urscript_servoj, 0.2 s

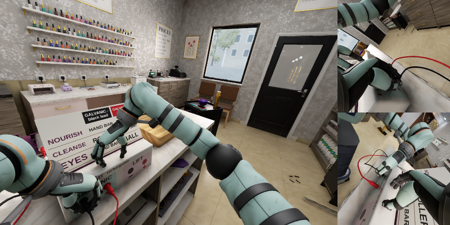R joints 100 35 -43 69 144 -115 -11, 562 -12 1003, 2 -1 -100, -31 95 -1, 40, tips 12 13 105, 19 65 106, 6 66 106. L joints 91 61 -55 117 111 -76 28, 483 49 938, 3 1 -100, -33 94 0, 6, tips 16 -31 104, 21 -50 105, 7 -50 106. Torso joints 136. Base. Camera 234 -34 1281, 86 -37 -36, -36 -93 10
servoj([1.7386, 0.6119, -0.7474, 1.2069, 2.5215, -2.0014, -0.1890]) # right
rq_move(128) # right
set_thumb([0.012, 0.013, 0.105]) # right
set_index([0.019, 0.065, 0.106]) # right
set_middle([0.006, 0.066, 0.106]) # right
servoj([1.5933, 1.0577, -0.9612, 2.0441, 1.9439, -1.3232, 0.4890]) # left
rq_move(236) # left
set_thumb([0.016, -0.031, 0.104]) # left
set_index([0.021, -0.050, 0.105]) # left
set_middle([0.007, -0.050, 0.106]) # left
set_torso([0.136])
set_base([0.000, 0.000, 0.0000])

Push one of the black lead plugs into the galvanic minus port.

servoj([1.7374, 0.6127, -0.7473, 1.2092, 2.5209, -2.0007, -0.1888]) # right
rq_move(120) # right
set_thumb([0.012, 0.011, 0.105]) # right
set_index([0.020, 0.067, 0.106]) # right
set_middle([0.006, 0.067, 0.106]) # right
servoj([1.5988, 1.0510, -0.9663, 2.0504, 1.9342, -1.3231, 0.5065]) # left
rq_move(232) # left
set_thumb([0.016, -0.030, 0.104]) # left
set_index([0.021, -0.051, 0.105]) # left
set_middle([0.007, -0.051, 0.106]) # left
set_base([0.000, 0.000, 0.0004])
